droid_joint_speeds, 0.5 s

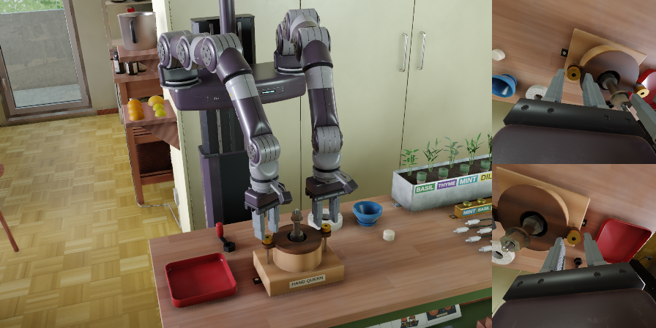R joints -14 84 -14 73 0 36 167, 556 -66 152, 0 0 -100, 46 -89 0, 38. L joints -11 69 18 55 -1 39 -162, 554 96 152, -1 1 -100, 12 -99 -1, 37. Torso joints 914. Base. Camera 1555 -349 807, -89 21 -41, 25 97 -5

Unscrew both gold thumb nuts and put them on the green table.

[0.00, 0.07, 0.01, -0.07, 0.00, -0.01, 0.00, 0.60, 0.01, 0.08, -0.01, -0.06, 0.03, -0.01, -0.03, 0.61, 0.000, 0.000, 0.000, 0.000]
